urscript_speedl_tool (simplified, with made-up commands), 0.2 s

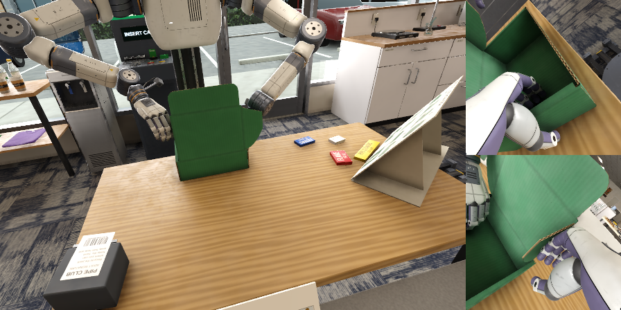R -256 373 759, 18 97 -16, 70 -24 -67, 28, tips 15 25 124, 21 68 126, 4 68 125, -12 69 121, -27 71 109. L -23 510 835, 3 100 0, 97 -3 23, 60, tips 15 -10 124, 21 -86 125, 4 -84 125, -12 -79 122, -28 -81 109. Base. Camera 528, -4 53 85, 100 7 0

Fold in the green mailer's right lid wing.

right: speedl(in_tool([0.094, 0.046, 0.008, -0.13, -0.20, 0.64]), a=5)
right: rq_move(180)
right: set_thumb([0.000, 0.000, 0.000])
right: set_index([0.000, 0.000, 0.000])
right: set_middle([0.000, 0.000, 0.000])
right: set_ring([0.000, 0.000, 0.000])
right: set_little([0.000, 0.000, 0.000])
left: speedl(in_tool([0.000, 0.000, 0.000, 0.00, 0.00, 0.00]), a=5)
left: rq_move(136)
left: set_thumb([0.000, 0.000, 0.000])
left: set_index([0.000, 0.000, 0.000])
left: set_middle([0.000, 0.000, 0.000])
left: set_ring([0.000, 0.000, 0.000])
left: set_little([0.000, 0.000, 0.000])
set_base([0.000, 0.000, 0.00])
